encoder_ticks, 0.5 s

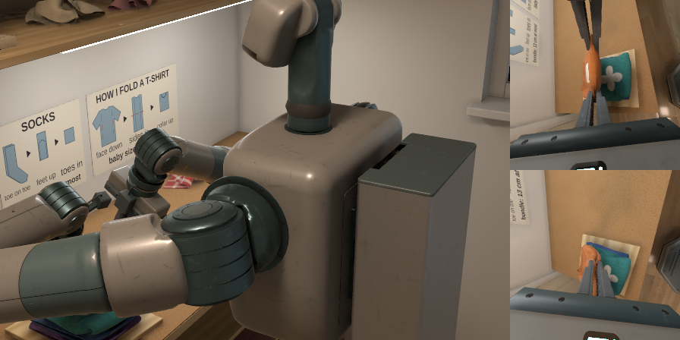R joints 58 30 -61 133 -135 112 173, 550 -117 183, 47 3 -88, -88 7 -47, 8. L joints 79 35 -91 130 -132 69 7, 557 15 181, 44 -40 -80, -88 -5 -46, 7. Torso joints 746. Base. Camera -381 898 892, 47 -80 -37, -86 -50 -1
2710,2393,1351,3560,515,3325,4016,8,2952,2445,1018,3523,551,2832,2131,7,746,0,0,2048

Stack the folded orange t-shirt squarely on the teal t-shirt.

2622,2384,1335,3598,409,3343,4016,5,2888,2451,986,3556,445,2835,2157,5,746,0,0,2048
